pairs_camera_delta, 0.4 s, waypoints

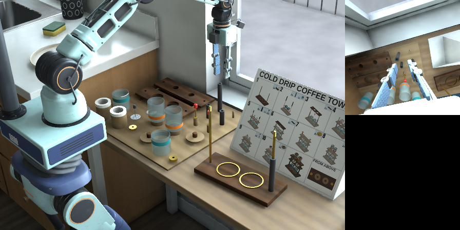R 184 -165 2045, 4 85 52, 68 36 -64, 36. Base. Camera 1881, -4 -85 -53

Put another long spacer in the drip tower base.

position x=-4 y=+8 z=+30 rotation rx=+0.4 ry=-0.6 rz=+0.0 | base forward=+0 left=+0 turn_left=+0.0
